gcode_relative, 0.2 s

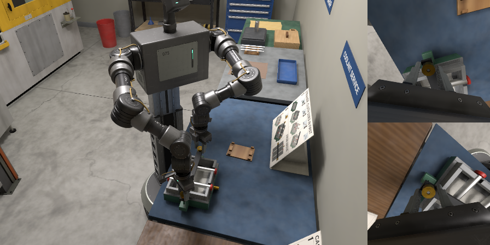R 594 -208 962, 0 1 -100, -100 -7 0, 40. L 377 -8 963, 0 0 -100, 96 29 0, 40. Base. Camera 1289 -518 1954, -71 33 -62, 44 90 -3

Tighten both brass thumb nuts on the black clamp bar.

T1 G91 G1 X0.2 Y0.6 Z-0.7 A-0.4 B-0.1 C22.3 S40.1
T2 G91 G1 X-0.4 Y-0.4 Z-0.1 A0.1 B-0.3 C22.2 S40.0
